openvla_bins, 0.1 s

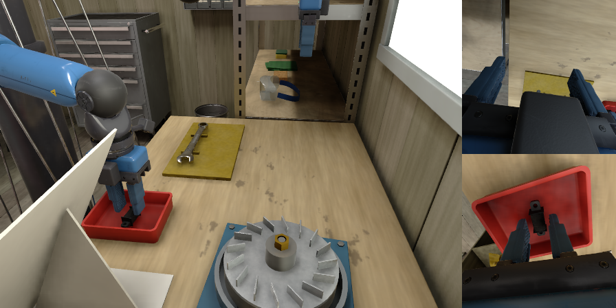R -197 98 596, 2 86 50, 97 10 -21, 30. L 195 -280 809, 2 86 50, -16 50 -85, 94. Base. Camera 424, -2 -86 -50

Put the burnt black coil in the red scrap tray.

124 114 121 128 128 128 82 128 128 128 128 128 128 255 128 128 128
